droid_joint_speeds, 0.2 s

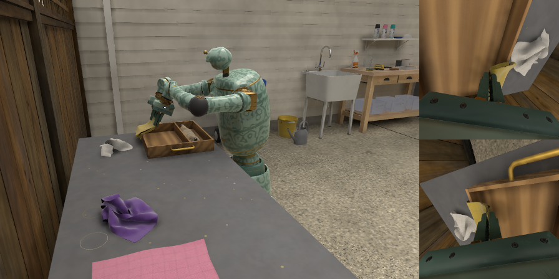R joints 97 22 -67 106 106 -126 29, 580 -55 108, 42 8 -90, -91 1 -42, 4. L joints 110 25 -83 108 105 -108 24, 578 54 108, 43 -8 -90, 90 -1 43, 4. Torso joints 164. Base. Camera 805 1618 563, -31 -89 -33, -95 32 0

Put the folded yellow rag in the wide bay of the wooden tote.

[-0.09, 0.10, -0.11, 0.34, -0.12, 0.04, 0.21, 0.97, -0.05, 0.05, -0.10, 0.30, -0.13, 0.01, 0.26, 0.96, 0.000, 0.000, 0.000, 0.00]
